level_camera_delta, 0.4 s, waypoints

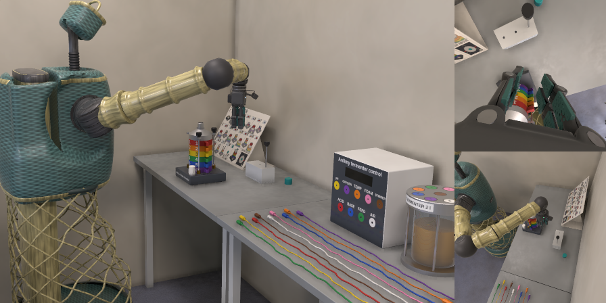R 58 503 2668, -1 100 0, -19 0 -98, 38. Base. Camera 780, 0 23 97, 100 -2 0

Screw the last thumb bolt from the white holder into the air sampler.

R643534520501467499500 B500500500
